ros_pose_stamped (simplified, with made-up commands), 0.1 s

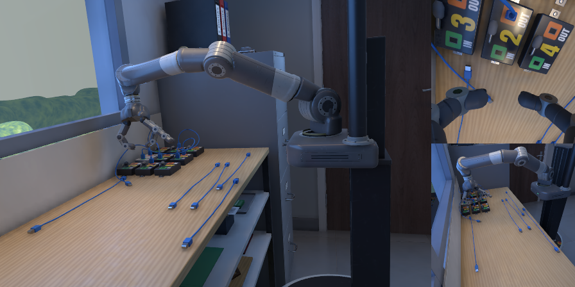R 731 133 118, -12 13 -98, -96 -28 8, 39, tips 0 -32 158, 30 122 159, 0 30 160, -30 125 157. Base. Camera -11 1330 378, 33 -92 -19, -94 -32 -9
pose: {position: {x: 0.7305, y: 0.1325, z: 0.1177}, orientation: {x: -0.794, y: 0.601, z: 0.087, w: 0.014}}
gripper: {position: 0.0388}
thumb: {thumb_x: 0.0000, thumb_y: -0.0319, thumb_z: 0.1580}
index: {index_x: 0.0303, index_y: 0.1223, index_z: 0.1592}
middle: {middle_x: 0.0000, middle_y: 0.0301, middle_z: 0.1603}
ring: {ring_x: -0.0303, ring_y: 0.1248, ring_z: 0.1569}
base: {forward: 0.0000, left: 0.0000, turn_left: 0.000}

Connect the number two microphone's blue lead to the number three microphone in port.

pose: {position: {x: 0.7233, y: 0.1759, z: 0.1143}, orientation: {x: -0.820, y: 0.559, z: 0.116, w: 0.034}}
gripper: {position: 0.0386}
thumb: {thumb_x: 0.0000, thumb_y: -0.0325, thumb_z: 0.1583}
index: {index_x: 0.0303, index_y: 0.1254, index_z: 0.1562}
middle: {middle_x: 0.0000, middle_y: 0.0300, middle_z: 0.1607}
ring: {ring_x: -0.0303, ring_y: 0.1246, ring_z: 0.1576}
base: {forward: 0.0001, left: 0.0000, turn_left: 0.000}
